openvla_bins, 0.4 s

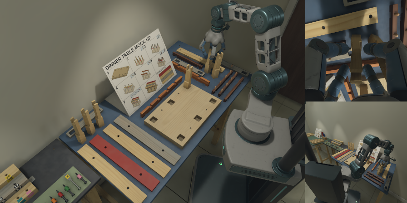R 337 -277 1438, 1 64 76, -11 76 -64, 46, tips 0 -32 157, 32 0 158, 0 32 158, -33 0 158. Base. Camera 1881, 0 -65 -76

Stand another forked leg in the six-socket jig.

129 128 128 128 128 128 70 128 131 128 126 128 128 128 125 128 131 128 128 128 128 128
